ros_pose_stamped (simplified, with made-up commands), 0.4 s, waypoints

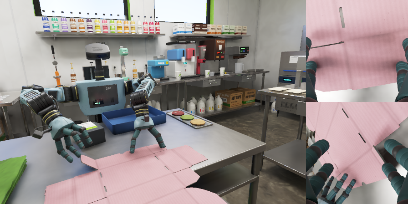R 719 -207 93, 53 46 -71, -54 -47 -70, 69, tips 19 -43 131, 19 43 131, -19 44 131, -19 -43 131. L 702 55 23, 46 -9 -88, -18 -98 0, 112, tips 19 66 131, 19 -66 131, -19 -67 131, -19 66 131. Base. Camera 1343 -209 390, -88 41 -24, 43 90 -5
right_pose: {position: {x: 0.7187, y: -0.2066, z: 0.0931}, orientation: {x: -0.843, y: 0.383, z: -0.160, w: 0.343}}
right_gripper: {position: 0.0694}
right_thumb: {thumb_x: 0.0186, thumb_y: -0.0430, thumb_z: 0.1313}
right_index: {index_x: 0.0186, index_y: 0.0425, index_z: 0.1312}
right_middle: {middle_x: -0.0186, middle_y: 0.0443, middle_z: 0.1309}
right_ring: {ring_x: -0.0186, ring_y: -0.0426, ring_z: 0.1312}
left_pose: {position: {x: 0.7018, y: 0.0551, z: 0.0234}, orientation: {x: 0.966, y: -0.085, z: 0.242, w: 0.024}}
left_gripper: {position: 0.1117}
left_thumb: {thumb_x: 0.0186, thumb_y: 0.0661, thumb_z: 0.1311}
left_index: {index_x: 0.0186, index_y: -0.0661, index_z: 0.1310}
left_middle: {middle_x: -0.0186, middle_y: -0.0672, middle_z: 0.1307}
left_ring: {ring_x: -0.0186, ring_y: 0.0662, ring_z: 0.1314}
base: {forward: 0.0000, left: 0.0000, turn_left: 0.000}

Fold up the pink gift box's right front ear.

right_pose: {position: {x: 0.7209, y: -0.2358, z: 0.0571}, orientation: {x: -0.840, y: 0.387, z: -0.159, w: 0.347}}
right_gripper: {position: 0.0697}
right_thumb: {thumb_x: 0.0186, thumb_y: -0.0432, thumb_z: 0.1313}
right_index: {index_x: 0.0186, index_y: 0.0431, index_z: 0.1315}
right_middle: {middle_x: -0.0186, middle_y: 0.0426, middle_z: 0.1315}
right_ring: {ring_x: -0.0186, ring_y: -0.0431, ring_z: 0.1315}
left_pose: {position: {x: 0.7024, y: 0.0546, z: 0.0146}, orientation: {x: 0.967, y: -0.082, z: 0.241, w: 0.022}}
left_middle: {middle_x: -0.0186, middle_y: -0.0619, middle_z: 0.1327}
left_ring: {ring_x: -0.0186, ring_y: 0.0635, ring_z: 0.1326}
base: {forward: -0.0001, left: 0.0000, turn_left: 0.000}
